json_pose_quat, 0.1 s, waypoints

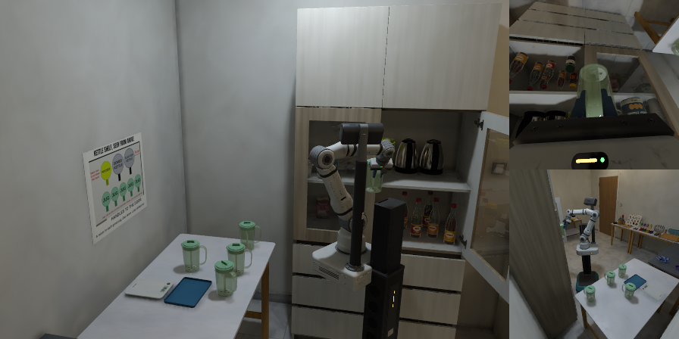R 101 -254 600, 43 -39 -81, 66 75 0, 24. Base. Camera -1161 1678 1255, 74 -62 -27, -64 -77 -1
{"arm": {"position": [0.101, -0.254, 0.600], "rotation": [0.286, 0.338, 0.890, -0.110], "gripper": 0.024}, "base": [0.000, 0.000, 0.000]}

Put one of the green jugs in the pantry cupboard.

{"arm": {"position": [0.076, -0.295, 0.601], "gripper": 0.001}, "base": [0.001, 0.000, -0.001]}
